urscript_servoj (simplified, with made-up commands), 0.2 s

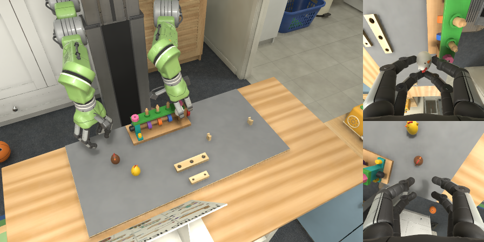R joints 6 -20 84 41 49 -133 107, 495 -240 129, 0 0 -100, 44 -90 0, 34, tips 18 -25 147, 18 25 147, -18 25 147, -18 -24 146. L joints -25 -5 76 33 38 -139 68, 507 71 142, 2 26 -96, -100 10 0, 27, tips 18 22 147, 18 -20 146, -18 -4 147, -18 8 146. Torso joints 749. Base. Camera 1131 -249 869, -59 30 -75, 43 90 2
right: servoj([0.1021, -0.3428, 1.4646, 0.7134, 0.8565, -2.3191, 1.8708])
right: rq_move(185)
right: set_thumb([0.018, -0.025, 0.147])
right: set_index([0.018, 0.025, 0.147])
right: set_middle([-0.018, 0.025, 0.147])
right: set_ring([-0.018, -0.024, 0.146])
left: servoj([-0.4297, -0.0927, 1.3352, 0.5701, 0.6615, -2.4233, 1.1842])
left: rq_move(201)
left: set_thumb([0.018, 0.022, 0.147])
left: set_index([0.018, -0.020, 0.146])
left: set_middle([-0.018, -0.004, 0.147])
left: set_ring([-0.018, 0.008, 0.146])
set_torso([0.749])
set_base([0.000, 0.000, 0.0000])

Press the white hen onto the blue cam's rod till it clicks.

right: servoj([0.1018, -0.3424, 1.4635, 0.7140, 0.8552, -2.3180, 1.8702])
right: rq_move(186)
right: set_thumb([0.018, -0.026, 0.147])
right: set_index([0.018, 0.025, 0.146])
left: servoj([-0.4681, -0.2059, 1.3901, 0.6870, 0.6580, -2.4471, 0.9699])
left: rq_move(231)
left: set_thumb([0.018, 0.015, 0.145])
left: set_index([0.018, -0.010, 0.143])
left: set_middle([-0.018, 0.007, 0.141])
left: set_ring([-0.018, -0.002, 0.142])
set_base([0.000, 0.000, -0.0001])
